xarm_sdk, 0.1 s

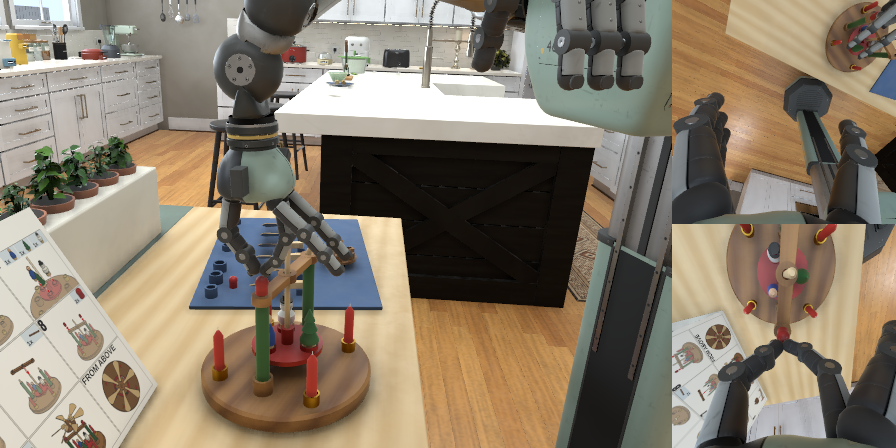R 599 63 218, -4 3 -100, -88 47 5, 0, tips 0 -9 145, 23 103 129, 0 6 147, -23 102 129. L 418 301 478, 0 0 -100, 0 -100 0, 126, tips 0 76 145, 23 -74 147, 0 -74 147, -23 -74 147. Base. Camera 683 680 493, -26 -90 -34, -96 27 3
right.set_servo_cartesian([598.9, 63.4, 217.9, 177.1, 0.5, -118.3])
right.set_gripper_position(0)
right.move_thumb(0.0, -9.5, 145.2)
right.move_index(23.0, 102.6, 129.0)
right.move_middle(0.0, 5.9, 147.1)
right.move_ring(-23.0, 102.4, 129.2)
left.set_servo_cartesian([417.6, 301.2, 478.5, 179.9, 0.1, 0.0])
left.set_gripper_position(850)
left.move_thumb(0.0, 75.7, 144.9)
left.move_index(23.0, -74.0, 146.6)
left.move_middle(0.0, -74.0, 146.5)
left.move_ring(-23.0, -74.0, 146.5)
base.move(0.0, 0.0, 0.0)

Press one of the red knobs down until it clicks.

right.set_servo_cartesian([599.0, 63.1, 212.0, 177.1, 0.5, -118.3])
right.move_thumb(0.0, 2.5, 139.2)
right.move_index(23.0, 98.6, 132.0)
right.move_middle(0.0, -13.1, 137.1)
right.move_ring(-23.0, 98.4, 132.2)
left.set_servo_cartesian([417.8, 301.1, 478.4, 180.0, 0.1, 0.0])
